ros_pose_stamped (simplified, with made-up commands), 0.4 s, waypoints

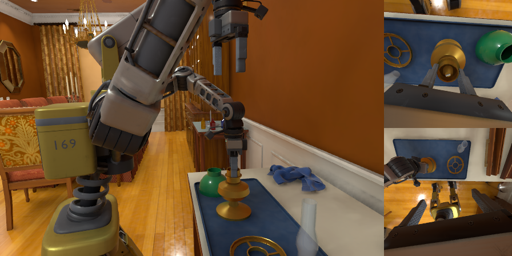R 320 -118 1255, 0 0 -100, 0 -100 0, 110. L 416 28 921, 0 0 -100, 41 91 0, 46. Base. Camera 38 -652 1217, 32 93 -18, 94 -33 -4
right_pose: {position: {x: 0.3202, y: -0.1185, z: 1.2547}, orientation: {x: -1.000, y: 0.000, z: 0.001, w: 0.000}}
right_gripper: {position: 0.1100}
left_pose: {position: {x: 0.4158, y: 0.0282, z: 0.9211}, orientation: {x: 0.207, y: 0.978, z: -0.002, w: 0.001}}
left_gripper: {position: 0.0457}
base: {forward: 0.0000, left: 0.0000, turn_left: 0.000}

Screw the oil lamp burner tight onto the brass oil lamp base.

right_pose: {position: {x: 0.3200, y: -0.1185, z: 1.2549}, orientation: {x: -1.000, y: 0.000, z: 0.001, w: 0.000}}
left_pose: {position: {x: 0.4159, y: 0.0283, z: 0.9212}, orientation: {x: 0.611, y: 0.792, z: -0.002, w: 0.000}}
left_gripper: {position: 0.0355}
base: {forward: -0.0002, left: 0.0000, turn_left: 0.000}
